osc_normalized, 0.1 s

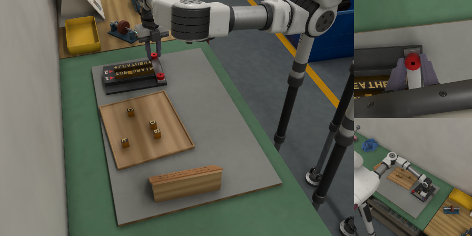R 632 -321 53, 0 -1 -100, -99 -12 0, 26. Base. Camera 822 780 772, -17 -71 -68, -96 26 -3

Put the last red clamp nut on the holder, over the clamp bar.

[0.000, 0.000, 0.000, 0.002, 0.000, -0.355, 1.00, 0.000, 0.000, 0.000]
